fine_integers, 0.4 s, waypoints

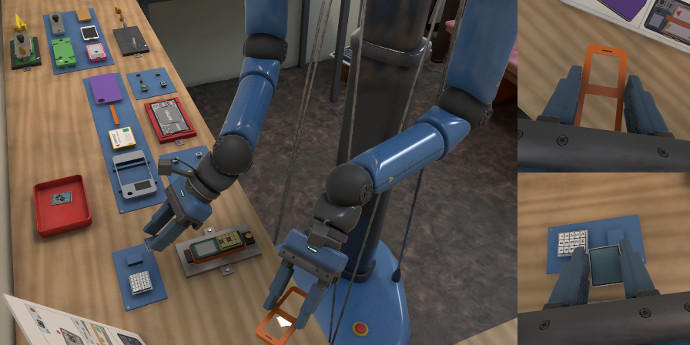R 508 -184 70, 64 -38 -66, -51 -86 0, 35. L 533 128 113, 76 -3 -65, -3 -100 1, 47. Base. Camera 933 339 796, -63 -42 -66, -56 83 1
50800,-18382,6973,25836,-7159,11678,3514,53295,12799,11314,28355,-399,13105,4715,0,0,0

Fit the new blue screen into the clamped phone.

45491,-12314,6473,25579,-7603,11589,3235,53332,12795,11409,28354,-400,13101,3733,-51,-12,-1
